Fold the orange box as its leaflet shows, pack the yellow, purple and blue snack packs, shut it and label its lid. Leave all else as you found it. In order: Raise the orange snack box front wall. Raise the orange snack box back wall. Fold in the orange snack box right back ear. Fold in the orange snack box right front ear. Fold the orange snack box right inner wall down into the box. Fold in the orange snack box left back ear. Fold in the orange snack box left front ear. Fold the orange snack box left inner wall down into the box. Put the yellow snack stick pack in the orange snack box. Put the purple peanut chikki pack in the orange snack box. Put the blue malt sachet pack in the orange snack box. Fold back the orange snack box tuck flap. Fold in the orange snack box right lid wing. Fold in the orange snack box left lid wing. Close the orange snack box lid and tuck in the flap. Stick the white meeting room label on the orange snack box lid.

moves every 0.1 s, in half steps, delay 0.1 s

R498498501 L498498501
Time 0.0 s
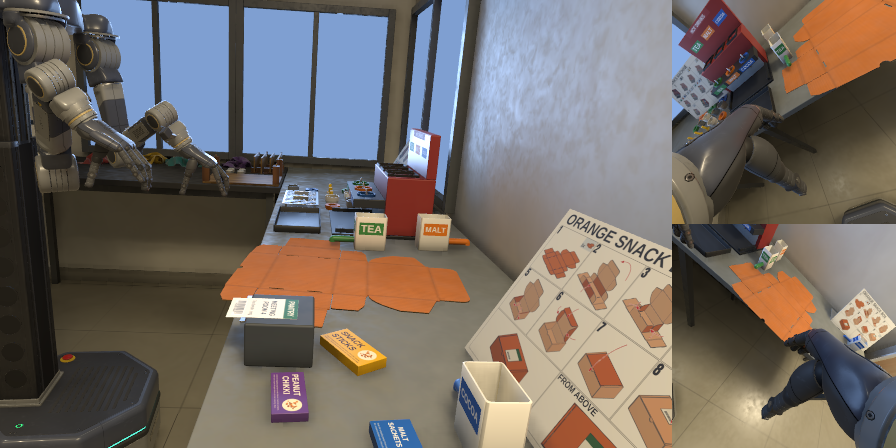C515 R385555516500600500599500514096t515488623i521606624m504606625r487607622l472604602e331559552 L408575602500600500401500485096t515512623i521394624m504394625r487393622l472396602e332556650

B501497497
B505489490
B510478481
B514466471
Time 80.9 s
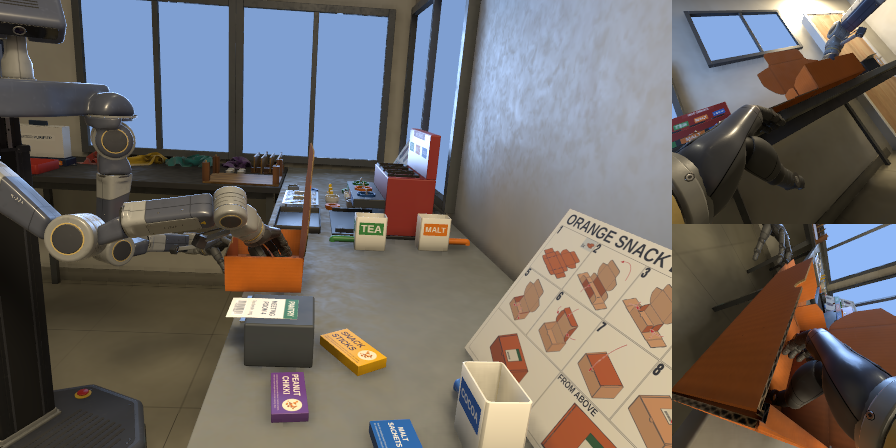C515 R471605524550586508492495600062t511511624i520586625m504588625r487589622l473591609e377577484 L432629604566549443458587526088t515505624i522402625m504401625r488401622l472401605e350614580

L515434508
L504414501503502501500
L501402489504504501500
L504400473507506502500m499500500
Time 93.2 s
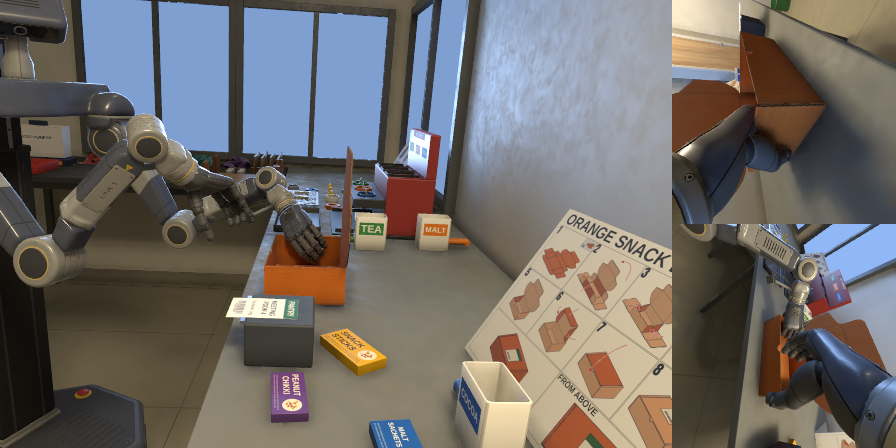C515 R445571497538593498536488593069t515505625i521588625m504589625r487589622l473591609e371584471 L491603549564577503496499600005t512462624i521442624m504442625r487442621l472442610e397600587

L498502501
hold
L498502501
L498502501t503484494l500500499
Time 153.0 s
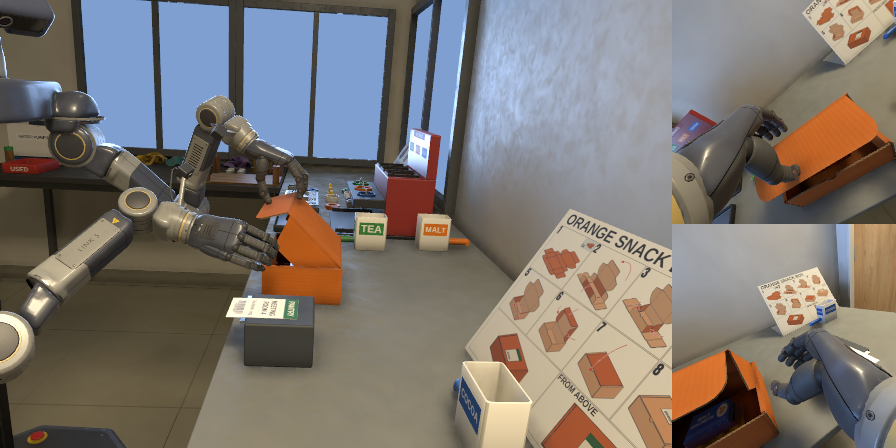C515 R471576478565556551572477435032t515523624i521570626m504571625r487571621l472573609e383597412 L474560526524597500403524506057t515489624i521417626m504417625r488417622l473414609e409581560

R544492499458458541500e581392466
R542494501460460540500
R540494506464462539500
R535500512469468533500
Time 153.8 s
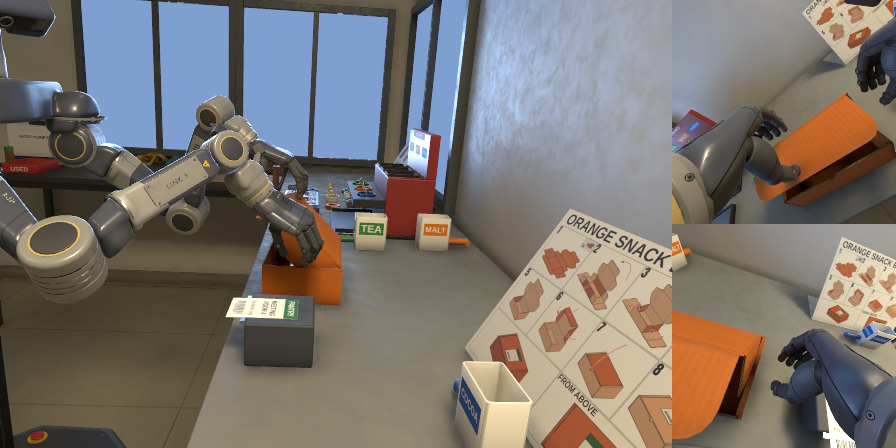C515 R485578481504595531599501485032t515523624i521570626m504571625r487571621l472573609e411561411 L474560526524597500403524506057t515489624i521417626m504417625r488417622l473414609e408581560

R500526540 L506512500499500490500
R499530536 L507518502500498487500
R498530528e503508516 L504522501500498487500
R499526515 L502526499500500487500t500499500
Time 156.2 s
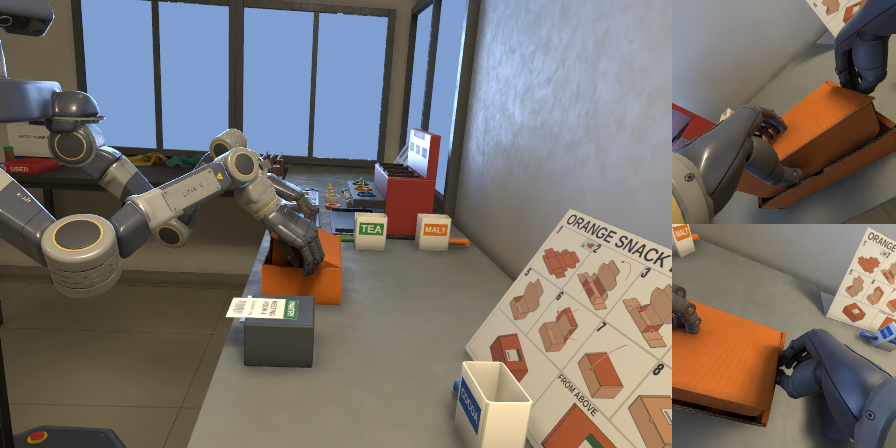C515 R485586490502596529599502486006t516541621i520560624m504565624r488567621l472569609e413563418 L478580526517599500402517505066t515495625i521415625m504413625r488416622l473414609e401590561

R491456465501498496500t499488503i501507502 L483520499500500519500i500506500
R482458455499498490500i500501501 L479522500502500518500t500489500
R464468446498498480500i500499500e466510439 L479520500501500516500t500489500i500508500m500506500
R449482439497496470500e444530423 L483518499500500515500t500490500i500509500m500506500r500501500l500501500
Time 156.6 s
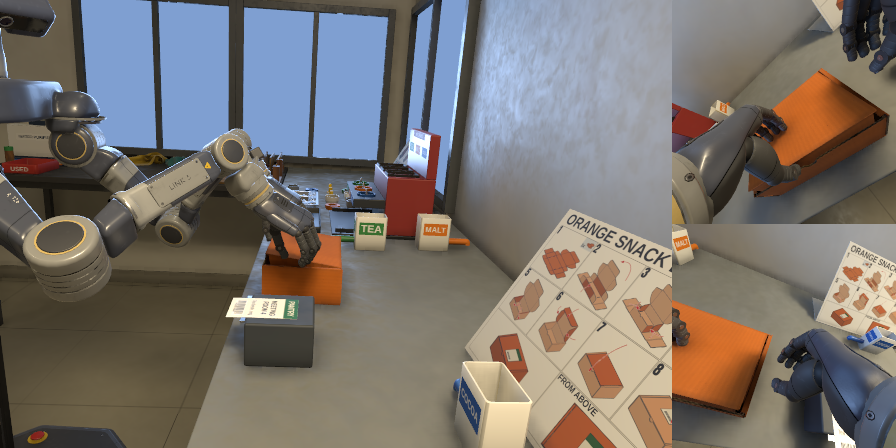C515 R483578482507596529599496488025t515527625i521568626m504567625r488567621l472569609e411562412 L475584527506600500400506505059t516488624i521415625m504413625r488420622l473418609e402589561

R436498430496494461500e416556415 L487516498500500513500t500491499i500509500m500505500r500503500l500503500
R426506425496492455500e388576418 L493514498499502511500t500499500i500502500m500502500r500495500l500495500
R419508423496492453500e362586429 L496510499501502508500t499511500i500495500m500498500
R420508427496492453500 Li500493500
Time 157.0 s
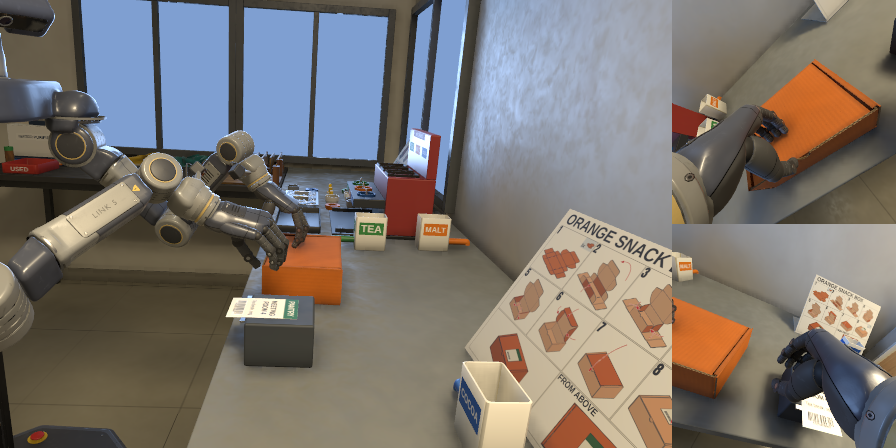C515 R467578463539588526592461493025t515527625i521567626m504567625r488567621l472569609e385578391 L473586527499600500400499506048t516482624i521420625m504418625r488417622l472414609e402589560

R431508436497494459500e335588483 Li500493500
R442508443497494463500 Li500493500m500499501
R449510445495494466500
R455514445496496468500 Li500494500m500499501
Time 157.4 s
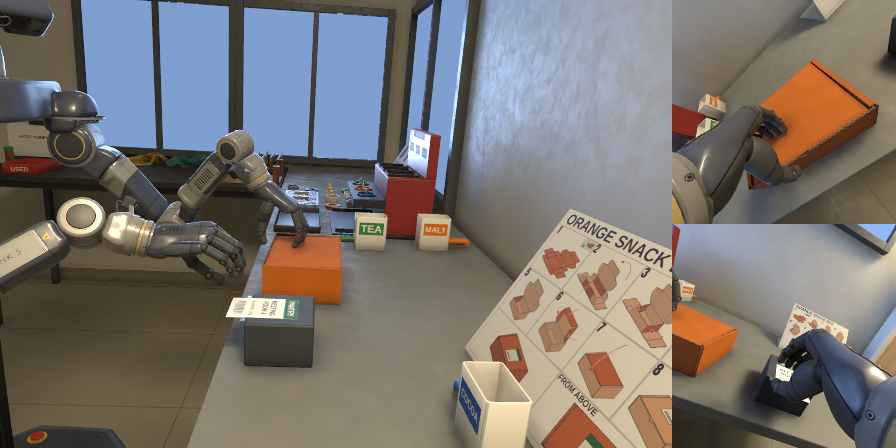C515 R455579450562573527576435499025t515527625i521567626m504567625r488567621l472569609e349593390 L472586526498600500400498506060t515491624i521415625m504416625r488415622l472413609e402589560

R465520448499496469500 Li500496500
R478526459498496475500
R495534470498496482500 Lm499498501
R514540483498498488500
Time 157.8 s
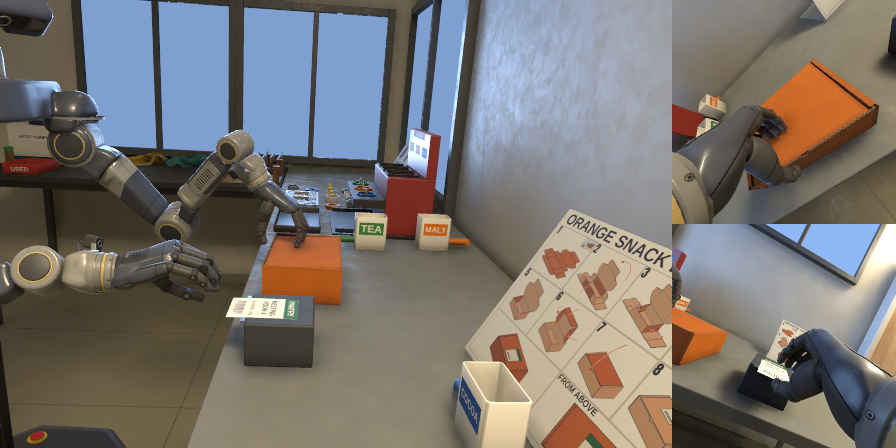C515 R450584441575560527562422502025t515527625i521567626m504567625r488567621l472569609e327594395 L472586526499600500400499506061t515491624i521413625m504416625r488415622l472413609e402589560

R523538493 Li500499500m499497501
R515520500
R504504501500500500500 Li501500501
Li501501501m500496501
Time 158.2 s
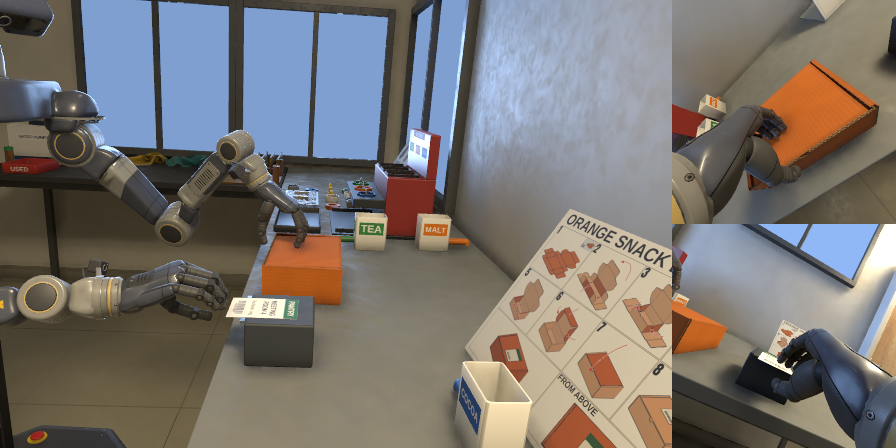C515 R454589440576559527560420503025t515527625i521567626m504567625r488567621l472569609e328596397 L473586526499600500400499506061t515491624i521413626m504417625r488415622l472413609e402589560

hold
R498500501 Li500502500
Rt500502500i500498500m500499500r500499500l501498500 Lt500498500i500499499m500499500r500501500l500502500
R511500501t500506500i500494500m500496500r500495500l501495500 L498494501t500489500i500507499m500510500r500510500l500510500
R527500504 L498474501t500487500i500511500m500512500r500512500l500512500
R535502506t500505500i500494500m500496500r500495500l500495500 L503460503501504502500t500488500i500513500m500512500r500512500l500510500
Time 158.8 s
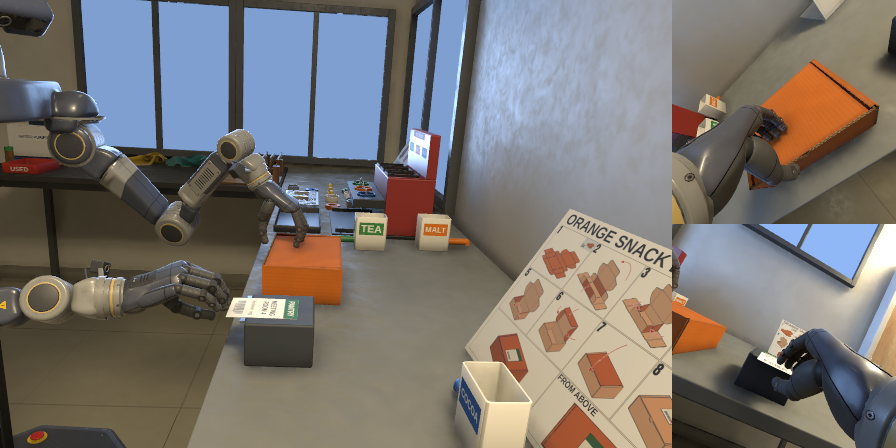C515 R455589440576559527560420502019t515530625i521563626m504565625r487564622l473566609e329596397 L472585526498600500400498506051t515485624i521417625m504421626r488421622l472420609e402589560

R535500506t500505500i500494500m500496500r500495500l500495500 L506458506500508500500t500497500i500511500r500506500
R527500504t500505500i500494500m500496500r500495500 L516464512497520499500t500498500i500505500m500503500
R518500503t500505500i500494500m500496501r500495500l500495500 L527470519497534499500t500501500i499500500l500501500
R509498501t500505500i500494500m500496501r500499500l500495500 L539476523499546498500t500495499i500501499m500502499
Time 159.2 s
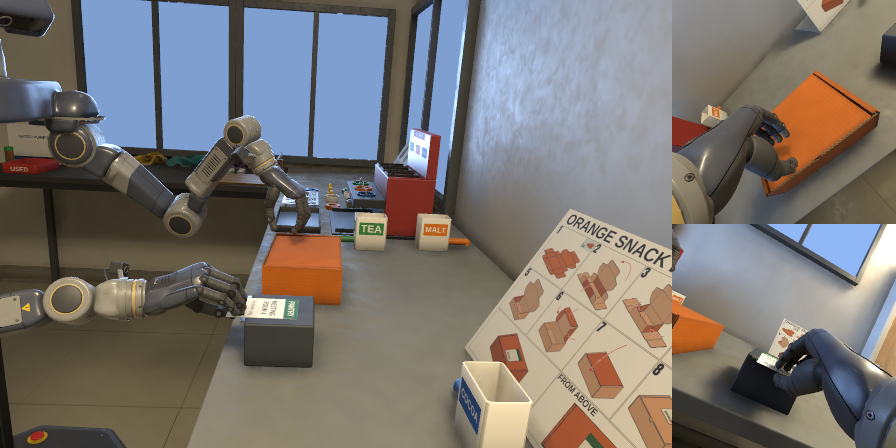C515 R462590441576559527560420503007t515536625i521556626m504560625r487559622l473560609e337598397 L476577528498600500401498517034t515478624i521429625m504430625r488429622l472427609e407583561

Rt500505499m500495500r500501500l500495500 L548482527499556496500t500501500i500501500m500501500
Rt500502499i500498499m500494499l500495500 L554486531497560497500t500497500i500503500m500501500
Rt500506498i499496498m500498498r500499500l500493500 L554486531497560497500t501494499i500504500m500502500
R504492501t500510497i499494498m500498499r500499500l500495500 L550486530499560496500t500501500i500499500m500499500
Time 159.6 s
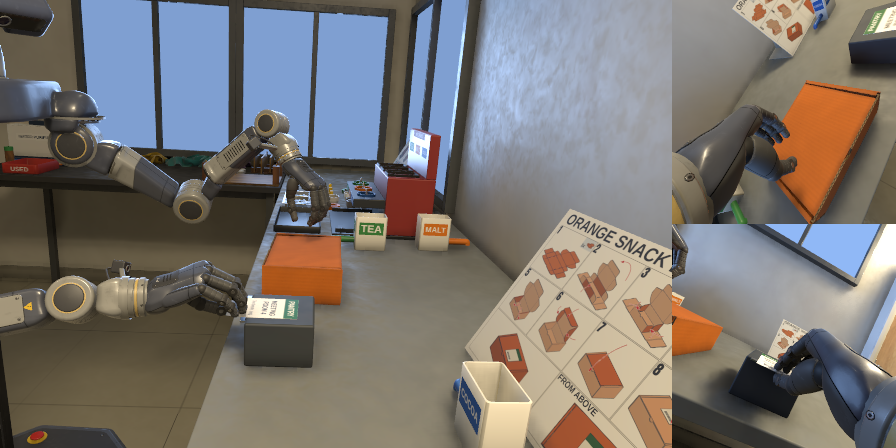C515 R463589441577558527560420502005t515535625i521552626m504556626r487559622l472554609e338598397 L486573534499600499417499556030t515476624i521431625m504431625r488429622l472427609e411575565

R509476501t501512497i499494498m500498499 L549486528499558496500t500502500i500499500
R511462501i500493498m500498499r500499500e530484476 L536490522499542496500
R511456501t500508498i499492497 L516496510499520496500t500501501
R509444501t500508497i499491496m500498499
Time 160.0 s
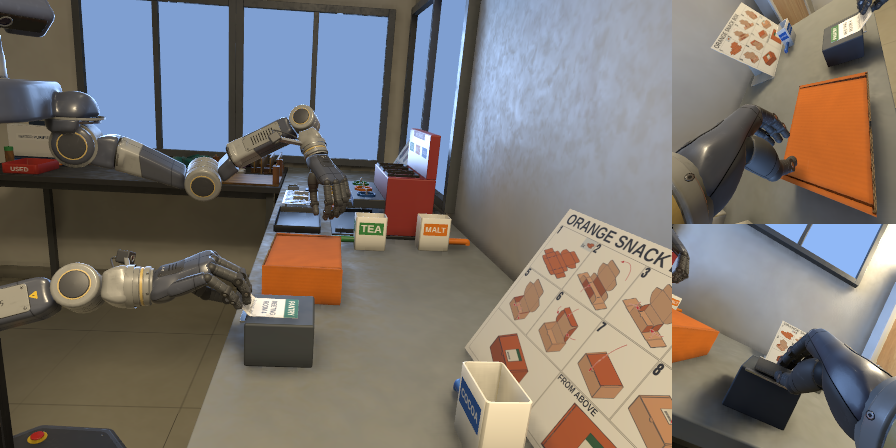C515 R465583441576559527561420503000t516540624i521552626m504554624r487557622l472550609e342596394 L496571539500600498442502582031t515476624i521430625m504430625r488429622l472427609e417559566

R507436502t500509497i499490496r500498499
R507434508
R509440522501502497500t501505499i500494498m500499500r500499500
R511450547503504497500
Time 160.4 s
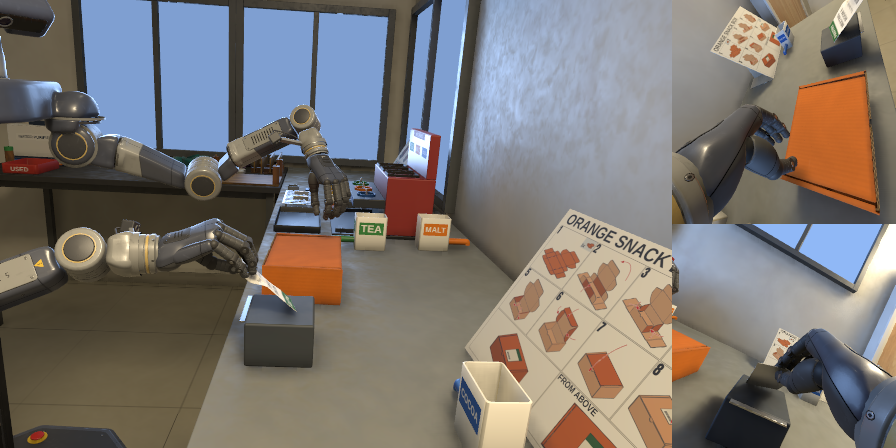C515 R468570442576559527560420502000t515541624i521550625m504554624r487555621l472550609e350591388 L496571539501600498443502582031t515477625i521430625m504430625r488429622l472427609e417559566

R512462576505504494500t501506498e569540558
R511474599506506494500e572552586
R509482613508508491500e569550604
R509488619508510491500t501508497i499493497m500497498r500499500e566538603
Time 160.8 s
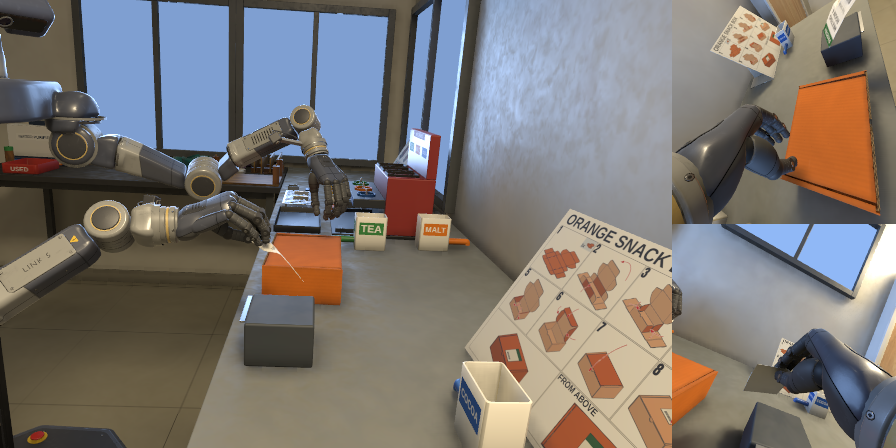C515 R471563460579555527558418497000t515540624i522550625m504554625r487555621l472550609e365597399 L496571539501600498443502582031t515477625i521430625m504430625r488429622l472427609e417559566

R511492620506508494500t501506498i499494498m500498499
R512496618506508492500t501507498
R513500613506508492500t501506498e560496575
R512504611506506492500t501508497i499493497r500499500e561484567
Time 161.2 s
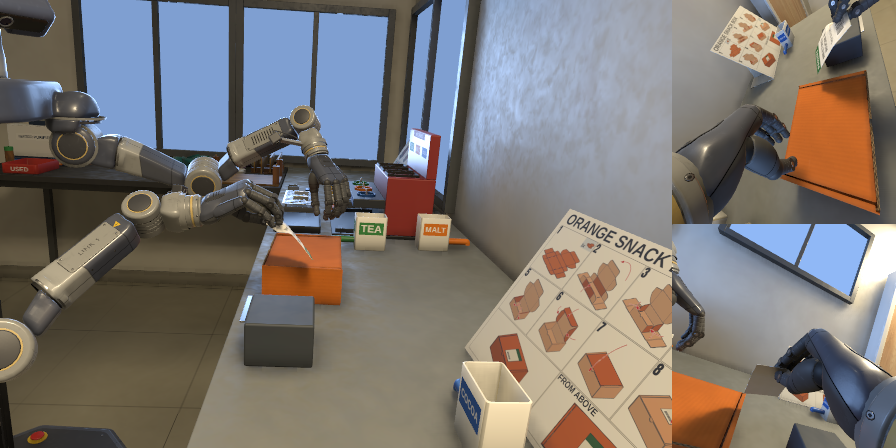C515 R475562488584549523553416488000t515540624i521550626m504554624r487555621l472550609e382602423 L496571539501600498443502582031t515477625i521430625m504430625r488429622l472427609e417559566

R515506606506506492500t501507498i499494498e559480565
R517512606506506494500t501506498i499495498e553476569
R516514604506506494500e548472573
R510510579505504494500e535476556
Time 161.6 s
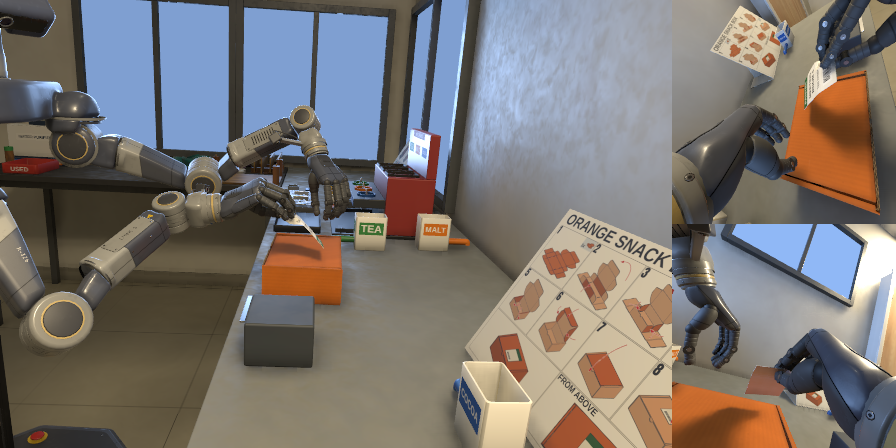C515 R479564509587545521548414482000t515539624i521549625m504554624r487554621l472550609e392599434 L496571539501600498443502582031t515477625i521430625m504430625r488429622l472427609e417559566

R503504537 L497498499
Rt502509497i500497499r500499500
hold
hold
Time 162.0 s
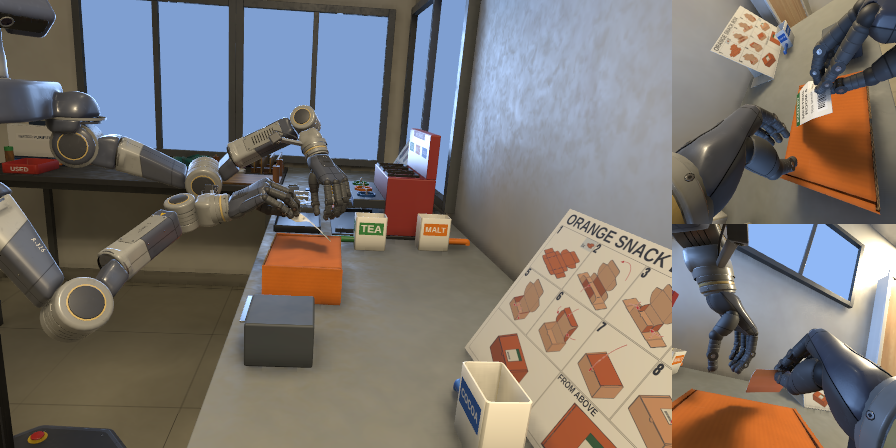C515 R480565516588543521546414480000t515539624i521548625m504554624r487553621l472550609e396595442 L496571539501600498443502582031t515477625i521430625m504430625r488429622l472427609e417559566

Rt501507498i499497499
R497500499502500499500
R499506498510506499500
R499512498517510501500
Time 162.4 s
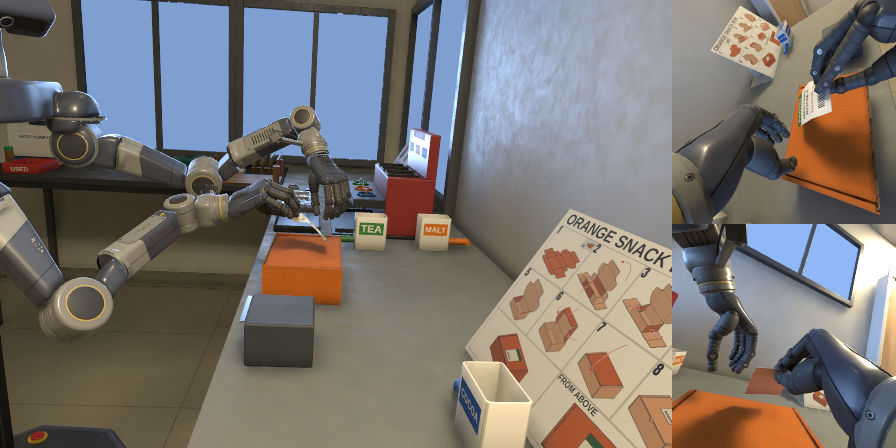C515 R480565516588542521546414479000t515539624i521549625m504554624r487553621l472550609e396596442 L496571539501600498443502582031t515477625i521430625m504430625r488429622l472427609e417559566

R500516500517512501500
R501520497517512501500
R502526499511508501500m501498498
R499532498
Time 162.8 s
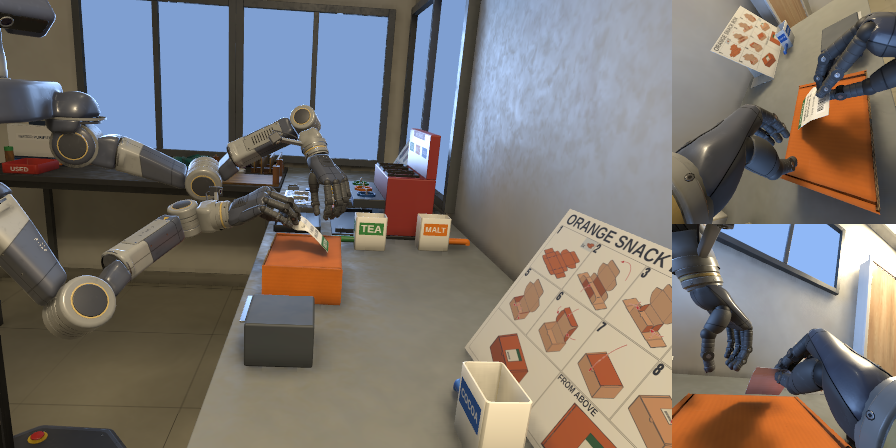C515 R481569516590540519545418464000t515539624i521549625m504554624r487553621l472550609e395596446 L496571539501600498443502582031t515477625i521430625m504430625r488429622l472427609e417559566

R495536497502500499500
R489538497
R485538499
R483534499
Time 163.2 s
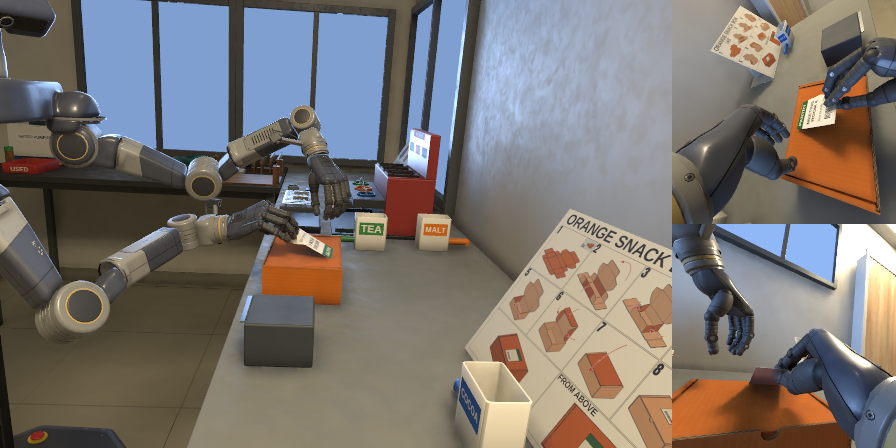C515 R479578516590540519544418463000t515539624i521549625m505554624r487553621l472550609e392599446 L496571539501600498443502582031t515477625i521430625m504430625r488429622l472427609e417559566

R485528499
R489522499
R494512500
hold
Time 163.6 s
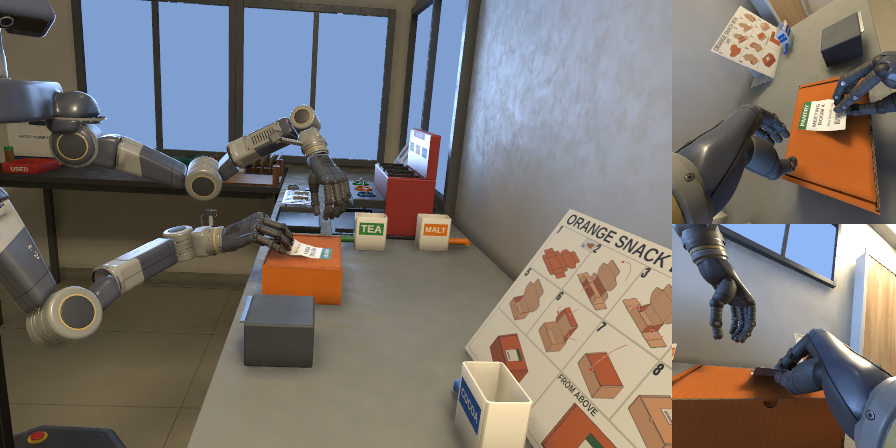C515 R477584516590540519544418463000t515539624i521549625m505554624r487553621l472550609e389601445 L496571539501600498443502582031t515477625i521430625m504430625r488429622l472427609e417559566

R497498499
hold
hold
hold
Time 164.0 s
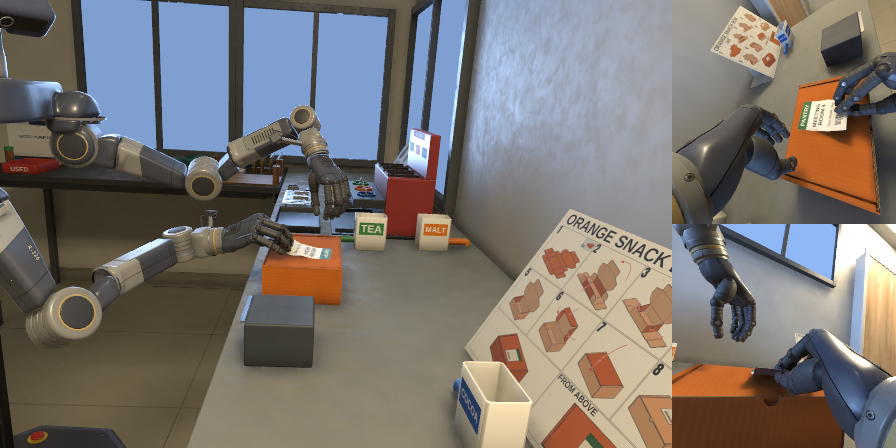C515 R477584516590540519544418463000t515539624i521549625m505554624r487553621l472550609e389601445 L496571539501600498443502582031t515477625i521430625m504430625r488429622l472427609e417559566

hold
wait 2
R497498497500498500500 L496510468
R496498495500496500500 L495520439
R498498492500494500500 L495526426
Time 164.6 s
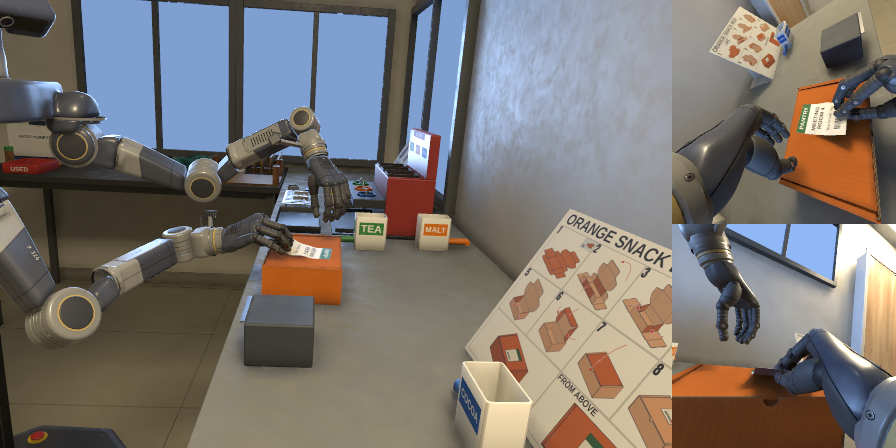C515 R477584516589540520545418464000t515539624i521549625m505554624r487553621l472550609e389601445 L496573535501600498443503582031t515477625i521430625m504430625r488429622l472427609e417560565

R499498490500494500500 L496524428
R499498492500496500500 L495526432
R498498494500496500500 L496526440
L495528459
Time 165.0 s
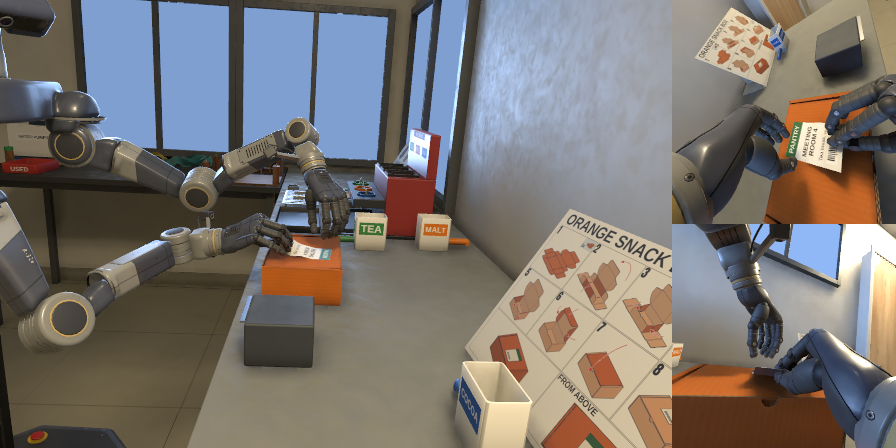C515 R477583515589540523546418466000t515539624i521549625m505554623r487553621l472550609e387602442 L495578520501600498443502582031t515477625i521430625m504430625r488429622l472427609e417565558

L497528476
L497532490
L499530496500500500500
L497518499
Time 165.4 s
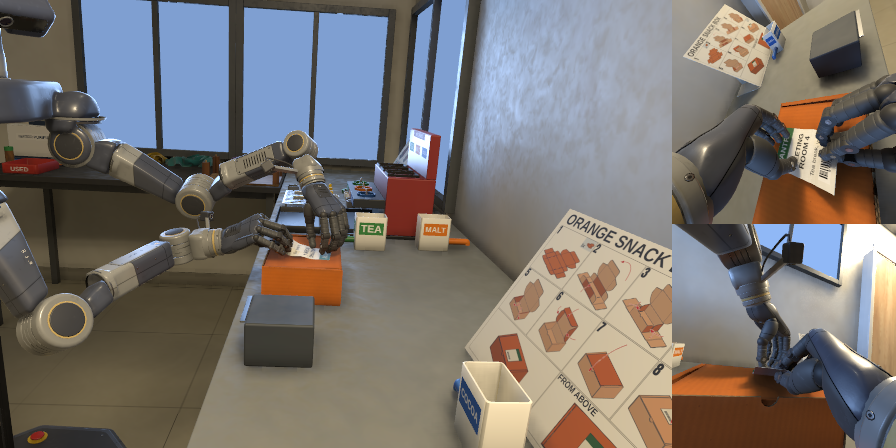C515 R477584514588541524547418466000t514539624i521549625m505554623r487553622l472550609e387602442 L495585515501600498443503582032t516477625i521430625m504430625r488429622l472427609e416569556

Rt503507498m500498500r500499500
Rt503509498i500495498
Rt503510497r500498499 Lt500499500
Rt502508497i500496498 L498510501
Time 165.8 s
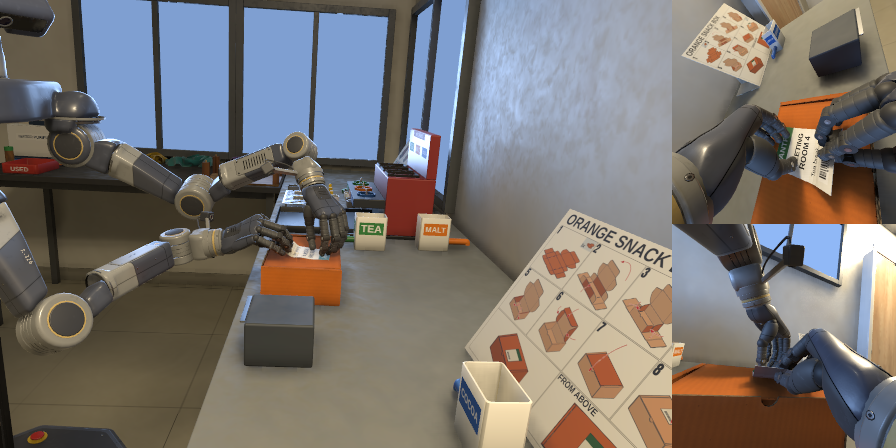C515 R477584514588540524547418466000t515539625i521549625m505553624r487553622l472550609e387602442 L495585515501600498443502582032t515477625i521430625m504430625r488429622l472427609e416569556

R497496499t501502499i499498499m500499499r500499500
Rt500499500i499501500m500501500r500501500l500501500
R497496499t500498500i500502501m500503500r500503500l500503500
Rt500497500i500504501m500504500r500504500l500504500
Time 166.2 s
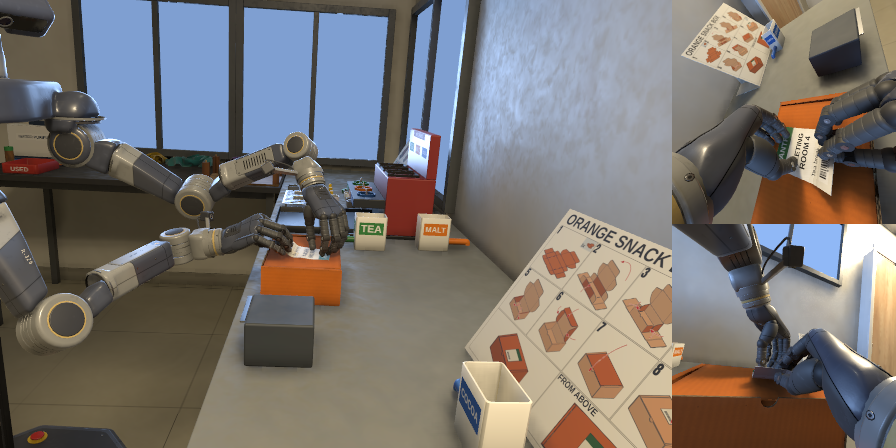C515 R477583514588540524547418466000t514537625i520550625m505554624r487553622l472550609e387602441 L495585515501600498443502582032t515477625i521430625m504430625r488429622l472427609e416569556

R497494499t500496499i500504500m500505500r500505500l500505500 Lt499498499
R498494501t501489499i500514500m500512501r500511500l500515500
R498492501t502486499i500519500m500512501
R496490501t503487499r500509500
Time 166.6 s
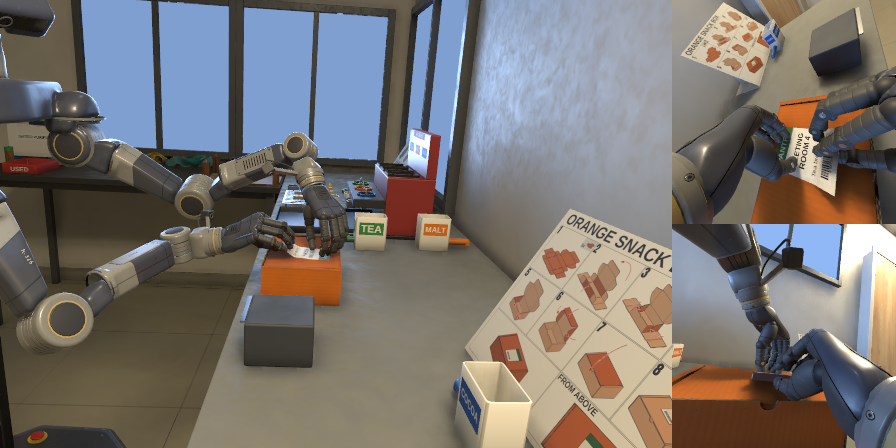C515 R477583514588540523546418466018t513528624i520558627m505563624r487562622l472561609e387602442 L495586515501600498443502582032t515477624i521430625m504430625r488429622l472427609e416569556

R496486501r500506500l500508500 Lt499497500
R494486502t505495500
R494486502t504498500 Lt499499500
R495488504t505501500 Lt500495500i500502500m500502500
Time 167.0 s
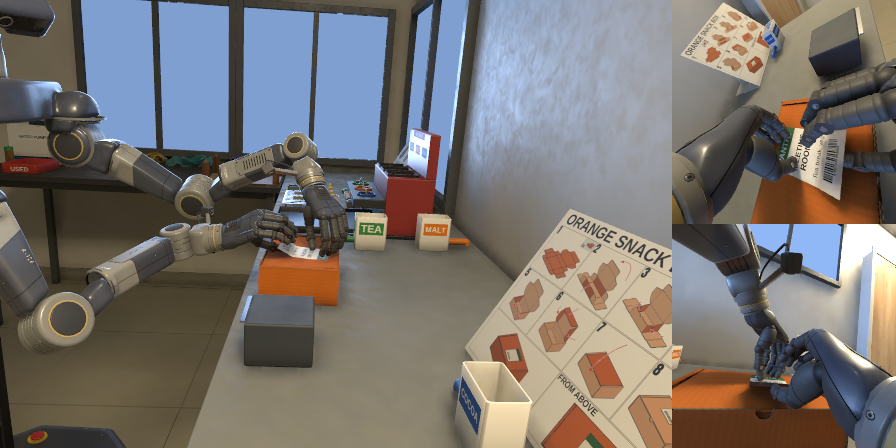C515 R477580514588540523546418466037t513517624i520569626m505569625r487570622l472571609e388602442 L495586515501600498443502582032t515477624i521430625m504430625r488429622l472427609e416569556

R497492503t504503500i501500500 Lt500491498i500504499m500503499
Rt504504501 Lt501489498i500505499
Rt504504501 Lt500501500i500498500m500498500
Rt504504500 Lt500507502i500496501m500497501
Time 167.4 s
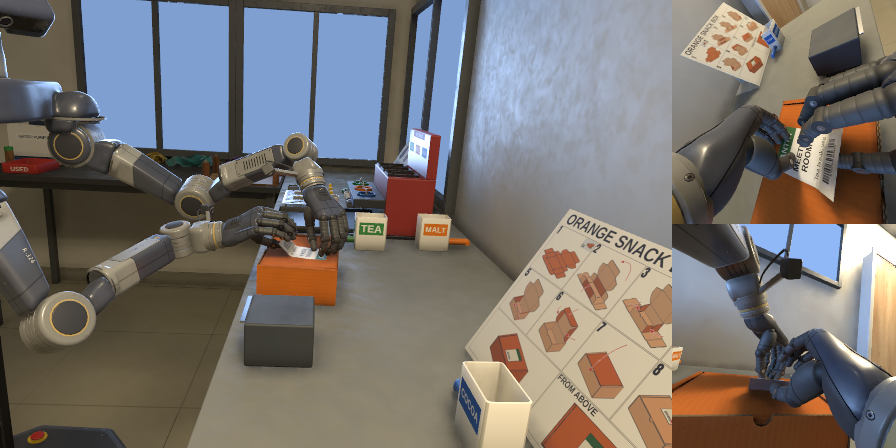C515 R477579514588540523546418466035t515520624i521569626m505569625r487570622l472572609e388602442 L495586515501600498443502582020t516469623i521434624m504433624r488429622l472427609e416570556

R492498501t504504500 Lt499509502i500495501m500496501
R471498501496498499500e491504492 Lt499509502i500496501m500497501
R448498500491498499500t502504500e482512489 Lt498508502i500497501m500498501
R437496499489500499500t501506499 Lt497506501i500500501m500500501
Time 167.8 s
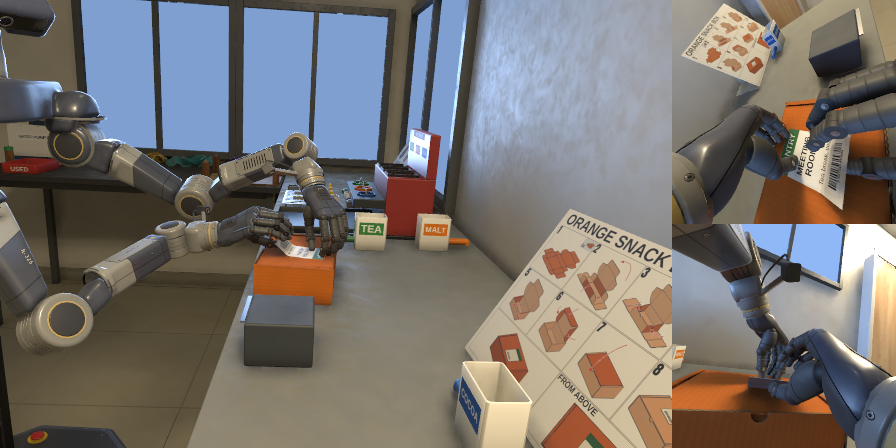C515 R472579515588541523546417469033t518521625i521569626m505569625r487570622l472572609e386603440 L495586515501600498443502582033t518477625i521429626m504429625r488429622l472427609e416569556

R437502501487500500500t498504500 Lt496504501i500501500m500501500
R446518509486502502500t497501500 Lt496504500
R452534515482504504500 Lt496504500i500502499
R460546519483504505500 Lt495503500
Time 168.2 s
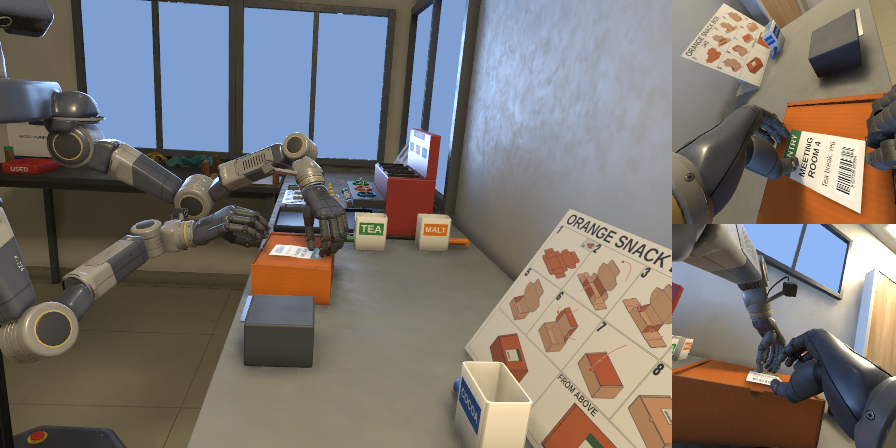C515 R460582516588543519547415477029t516525625i521569626m505569625r487570622l472572609e381606440 L495586514501600498443502582033t517478625i521430626m504430625r488429622l472427609e416569555

R468554519483504505500t499499500
R488556514489504504500
R506554506494502502500 Lt495502500
R517540501 Lt495502500
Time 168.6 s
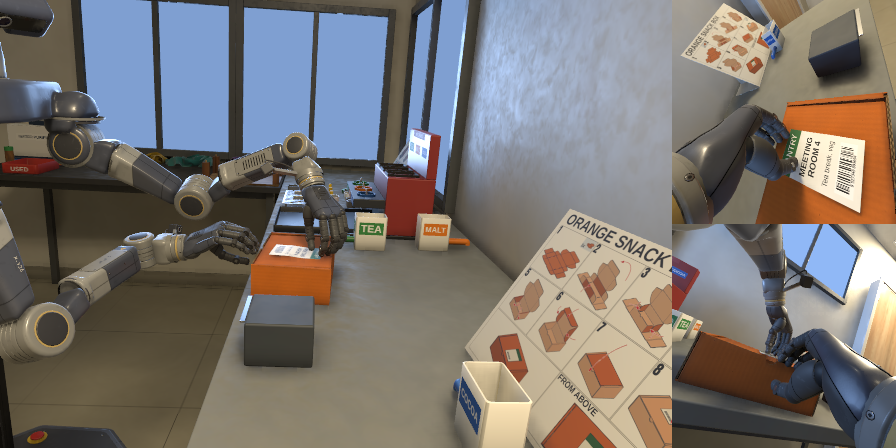C515 R456593519587547511549414484030t515524624i521569626m505569625r487570622l472572609e378607442 L495586515501600498442502582032t516478625i521431625m504430625r488429622l472427609e416569555

R518526498 L497508503
R514512498m499501501 L484508503t497502500
L470508503t500503501e484526516
Ri499502500 L456508501501502502500t503503501
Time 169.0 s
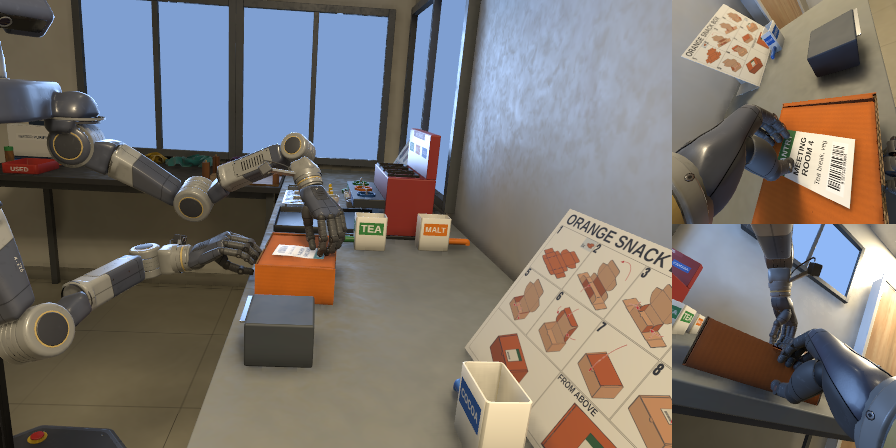C515 R458598519587547511549414485029t515524624i521567625m504568624r487570622l472572609e378607442 L493586515502600498442503581034t510477624i521431625m502426626r488429622l472427609e414572557

L447510498499504503500t504502501m502505499
Ri500503501 L447510498499504503500
Ri500503501m500503502 L449512497t507504501
L451510499t507504501
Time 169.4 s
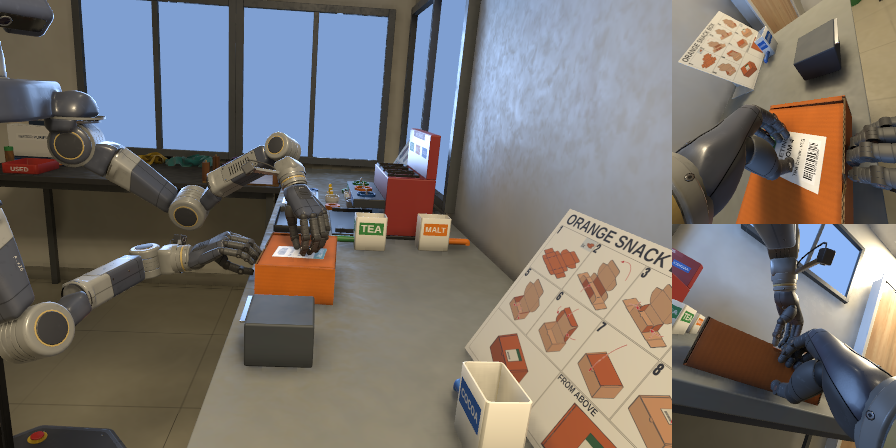C515 R458598519587547511549414485029t515524625i521568625m504568625r487570622l472572609e378607442 L483586515502600498444503583030t511476624i521431625m504430625r488429622l472427609e411577559

Ri500503500 L454508500501502502500t507503500
Rm500503501 L470508499t507504500
Ri501503500 L487506500
L496506501t504502501
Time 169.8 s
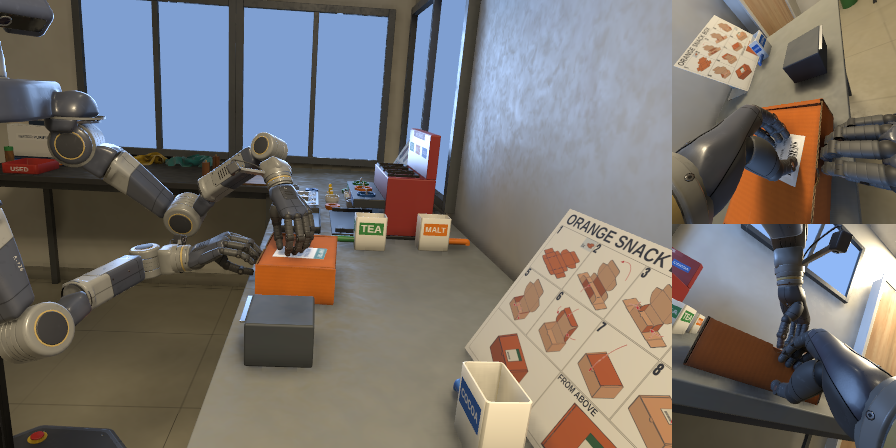C515 R458598519587548511549414485030t515524625i521569625m504569625r487570622l472572609e378607442 L476586515502600499445502583032t516477624i521431625m504431625r488429622l472427609e407582560

Rm500503501 Lt502501501m500499500
Rm500504501 Lt501501501
R495496497t500493500i500511501m500512501r500507500l500507500 L496496501t500511500i500491500m500490500r500491500l500491500
R478494497t500492500i500513500m500514500r500508500l500508500 L497478503t500517500i500486500m500487500r500489500l501489500
R467484489i500509500m500513500 L495456512t499515499r500489500
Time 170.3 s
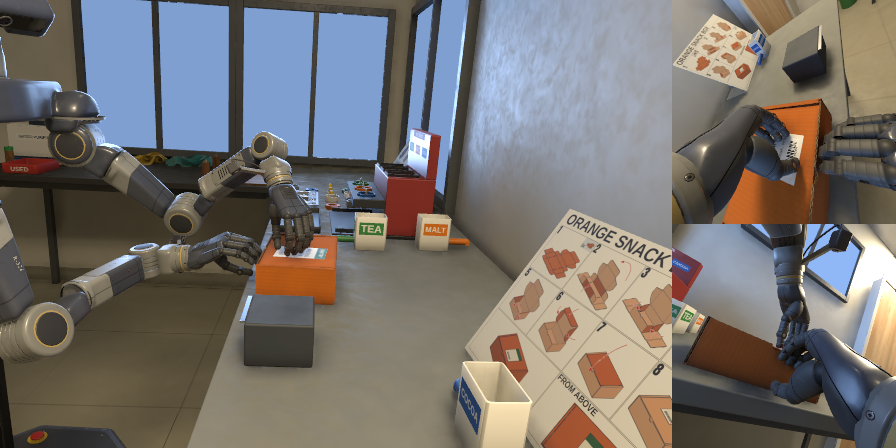C515 R456598519587548511549414485044t515519625i521578626m504578626r487575622l472578609e377608442 L476585515501600499445502584049t518487625i521423625m504422625r488422622l472420610e408582560

R465472475i500501500m500502499 L490444528t498504499i500494500l500495500
R473458456i500497500m500497500e464512472 L486442549t498498500
R488444435m500495500e451514465 L484442568
R496436422i500498500e436516470 L483442579t499498500
